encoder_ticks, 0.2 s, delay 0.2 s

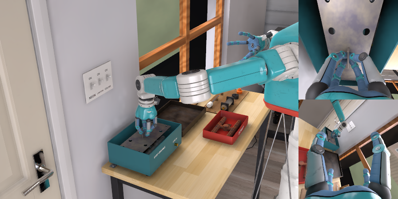R joints 22 26 -26 141 55 -51 83, 341 -11 349, 34 94 -7, 94 -33 9, 126, tips 0 -73 123, 72 0 123, 0 72 123, -72 0 123. L joints 49 77 -63 88 -96 73 -101, 458 493 105, 4 4 -100, -54 -84 -5, 1, tips 0 7 122, 8 0 122, 0 -8 122, -8 0 122. Torso joints 564. Base. Camera -396 1367 824, 62 -66 -42, -74 -67 -4
2298,2344,1752,3651,2670,1471,2990,126,0,-73,123,72,0,123,0,72,123,-72,0,123,2608,2923,1337,3047,955,2873,901,1,0,7,122,8,0,122,0,-8,122,-8,0,122,564,0,0,2048

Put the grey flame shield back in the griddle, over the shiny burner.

2297,2345,1752,3652,2671,1472,2990,126,0,-73,123,72,0,123,0,72,123,-72,0,123,2604,2918,1335,3044,951,2867,901,0,-1,-23,96,-32,-1,67,-1,34,71,33,-1,66,564,0,0,2048
